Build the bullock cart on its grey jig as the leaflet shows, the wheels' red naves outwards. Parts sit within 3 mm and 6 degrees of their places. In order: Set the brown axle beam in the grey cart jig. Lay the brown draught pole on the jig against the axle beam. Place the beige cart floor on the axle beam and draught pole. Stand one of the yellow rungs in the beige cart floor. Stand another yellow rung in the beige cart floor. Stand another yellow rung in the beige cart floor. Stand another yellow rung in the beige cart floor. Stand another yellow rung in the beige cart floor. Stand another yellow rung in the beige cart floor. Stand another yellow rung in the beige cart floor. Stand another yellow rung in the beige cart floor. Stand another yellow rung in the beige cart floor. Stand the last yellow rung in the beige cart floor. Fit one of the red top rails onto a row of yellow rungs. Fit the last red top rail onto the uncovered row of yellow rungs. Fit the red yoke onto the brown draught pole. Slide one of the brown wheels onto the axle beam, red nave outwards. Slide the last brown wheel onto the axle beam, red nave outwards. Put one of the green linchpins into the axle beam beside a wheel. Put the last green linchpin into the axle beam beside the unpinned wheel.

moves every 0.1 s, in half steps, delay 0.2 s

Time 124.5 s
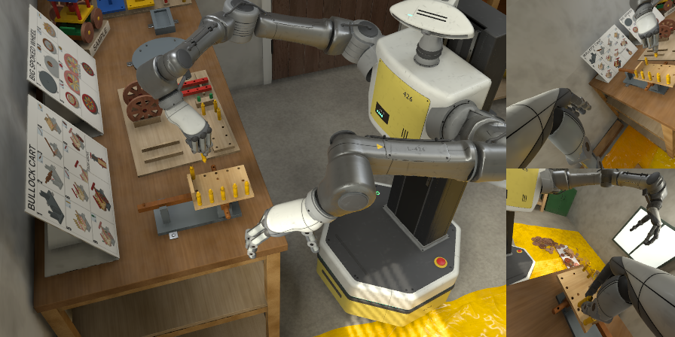C548 R456752491505600497570495429001t516538634i518561635m507549568r489546561e482708579 L506722399500600500600500495104t509510633i525388635m507387635r489387631e616684418

R501522502
R500516504
R500510504
hold
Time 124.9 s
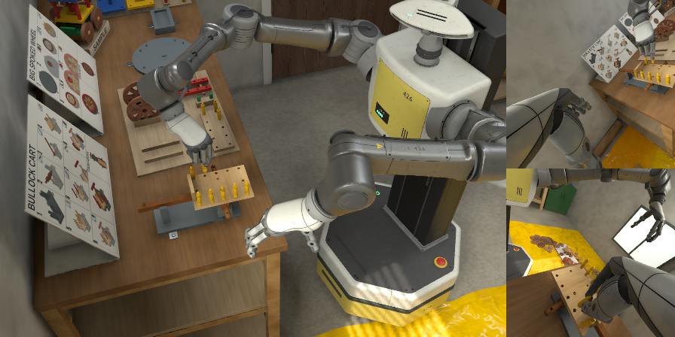C548 R456756489504600497570495429001t516538634i518561635m507549568r489546561e482711578 L506722400500600500600500495104t509510633i525388635m507387635r489387631e616684418

R502500504
hold
hold
hold
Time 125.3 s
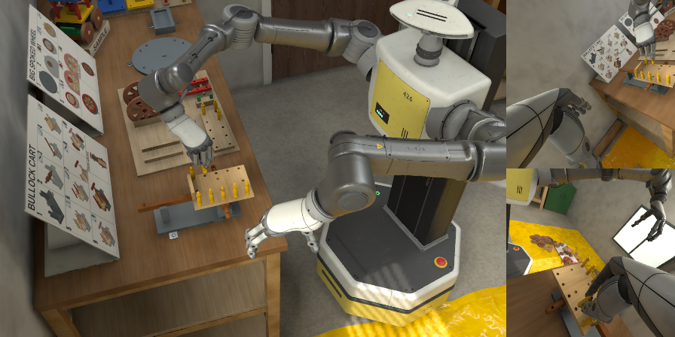C548 R456757489504600497570495429001t516538634i518561635m507549568r489546561e481711578 L506722399500600500600500495104t509510633i525388635m507387635r489387631e616684418

hold
R502498504
hold
hold
